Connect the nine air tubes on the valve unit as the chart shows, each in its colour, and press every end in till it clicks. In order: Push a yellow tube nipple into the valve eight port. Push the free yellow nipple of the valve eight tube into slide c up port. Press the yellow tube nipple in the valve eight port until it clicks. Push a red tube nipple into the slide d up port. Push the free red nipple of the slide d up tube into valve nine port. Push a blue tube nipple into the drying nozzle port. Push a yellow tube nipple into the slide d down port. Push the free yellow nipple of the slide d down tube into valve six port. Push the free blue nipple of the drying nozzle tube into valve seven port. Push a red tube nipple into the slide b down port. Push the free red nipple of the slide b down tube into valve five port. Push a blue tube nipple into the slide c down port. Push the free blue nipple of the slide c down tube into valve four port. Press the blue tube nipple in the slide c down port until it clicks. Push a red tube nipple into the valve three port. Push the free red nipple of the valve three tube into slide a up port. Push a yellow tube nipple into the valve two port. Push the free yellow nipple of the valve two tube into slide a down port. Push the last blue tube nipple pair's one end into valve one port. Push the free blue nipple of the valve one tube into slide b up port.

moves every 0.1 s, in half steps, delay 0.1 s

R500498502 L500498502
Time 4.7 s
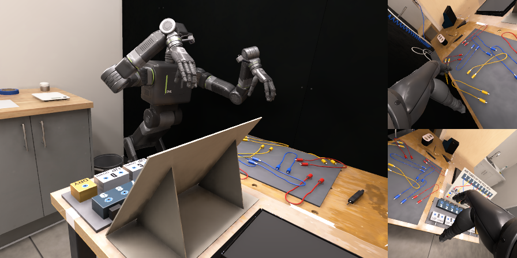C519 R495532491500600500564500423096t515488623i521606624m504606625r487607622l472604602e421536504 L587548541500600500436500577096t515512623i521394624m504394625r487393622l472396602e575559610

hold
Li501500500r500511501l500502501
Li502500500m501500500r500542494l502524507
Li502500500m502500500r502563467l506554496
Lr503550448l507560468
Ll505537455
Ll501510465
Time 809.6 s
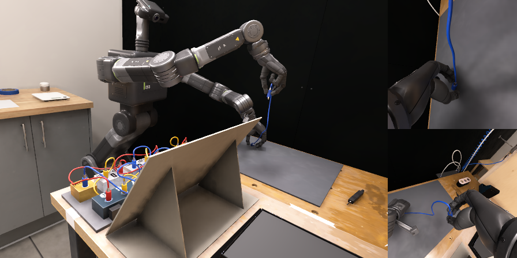C519 R574530467503598517598500482007t515535624i524557625m507556625r490543556l478542551e479518458 L583603518493596529401490508028t515475624i523431625m507432625r490460566l478461559e541554583

Lt500496500i500504500m500504500
Lt500496500i500503500m500504500
Li500504500m500504500
Lt500497500i500504500m500504500
Lt500497500i500504500m500504500
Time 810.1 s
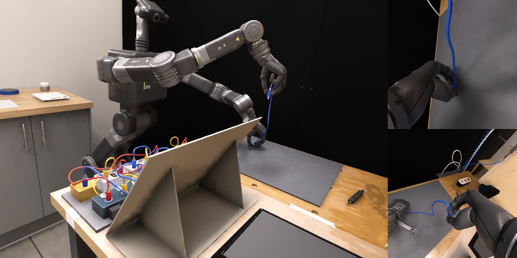C519 R574530467503598517598500482007t515535624i524557625m507556625r490543556l478542551e479518458 L583603518493596529401490508016t515469624i523436625m507440625r490460566l478461559e541554584

Lt500496500i500504500
Lt500501500i500504500m500499500
Li500504500m500499500
Lt500496499i500499500m500503499r500500499
Lt500489497i500501499m499506498r500500497l501500498
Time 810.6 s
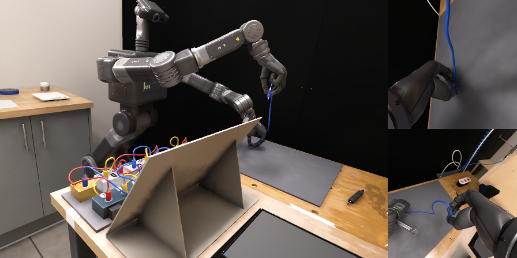C519 R574530467503598517598500482007t515535624i524557625m507556625r490543556l478542551e479518458 L583603518493595529401490508011t516468624i523442625m507441625r490460566l478461559e541554584

Lt501485495i499504498m499508497
Li499506498r500500497l501499497
Lt500491497i499504498m500507497r500500497
Lt499494499i499503499m500506498r500500497l501500498
Lt499493498r500500497l500500498
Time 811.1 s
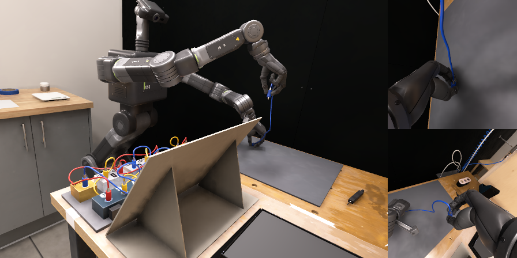C519 R574530467503598517598500482007t515535624i524557625m507556625r490543556l478542551e479518458 L583604518493595529401490508007t516464623i523443624m506442625r490460562l479460556e541554584

Ll500500498
Li500502499r500499497l500500498
R492502500 L498488500
R476512494504500498500 L498458500r500499498l500499498
R456526489508500498500 L494430494498504498500
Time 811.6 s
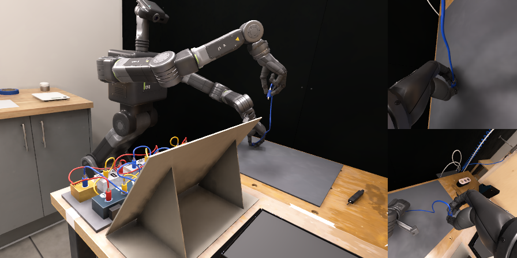C519 R574531467503598517598500482007t515535624i524557625m507556625r490543556l478542551e479518457 L583603518493595529401490508007t516465624i523443624m506442626r490459558l479460553e541554583

R438536483510500498500 L480424476498516492500
R430542481512498498500e441554437 L466438458498528486500m500506497r500499499l500499499
R426546481512500498500 L459454450498534482500
R428546483512500498500 L461466450496534480500
R428546483514500500500 L461474450496536482500r499499499e500490492
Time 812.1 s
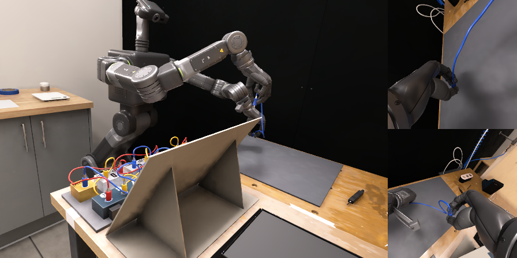C519 R560540463505597525598499482007t515535624i524557625m507556625r490543556l478542551e465531442 L578588511506596527403499524007t516465624i523443624m506442625r490458557l478458551e543549583

R430544483514498500500 L463478450496536482500e500490492
R430546483514498500500 L463480450496536482500e500492492
R430546483512500498500 L461482452496534482500
R430546483512500498500 L463482452496534482500
R430546485512500498500 L463482452496536482500
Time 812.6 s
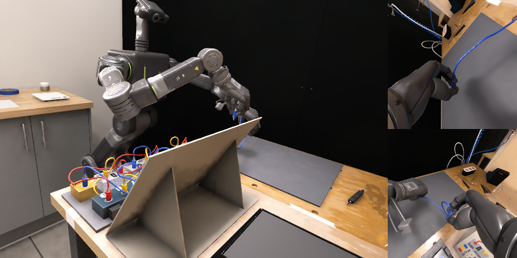C519 R542552459507593536598500482007t515535624i524557625m507556625r490543556l478542551e446544432 L570583498529594519417515553007t516465624i523443624m506442625r489457556l478458551e543547581

R432550485512500500500 L463484452496536482500
R434552485512500500500 L463484452494534482500
R438556487512498498500 L463484454494534482500e498496490
R444560487510498498500 L463484454496536482500e500492492
R458562490508500500500 L465484454496536482500e500492492
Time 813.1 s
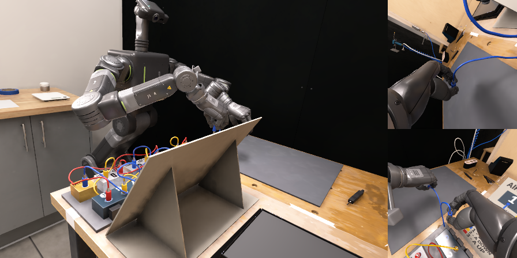C519 R525566455509589545598500482007t515535624i524557625m507556625r490543556l478542551e424553428 L561578484547588503440529575007t516465624i523443624m506442625r489457556l478458551e542547578

R472562494 L465486456496534482500e498494490
R486556500502500500500 L470486462496530484500
R496548502 L476486468496526486500
R500542502 L482490474496520490500t498492498i500501500
R498532502 L486492482498514492500
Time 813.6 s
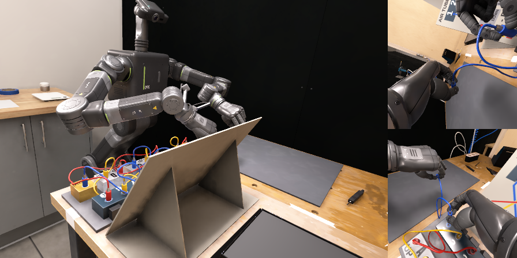C519 R518581453509587549598500482007t515535624i524557625m507556625r490543556l478542551e414557429 L553575472558580486468538587007t516465624i523443624m506442625r489457556l478458551e542545576

R490518502 L492496492
R484510504
R482504504 L498498504498502500500
R486502504
hold
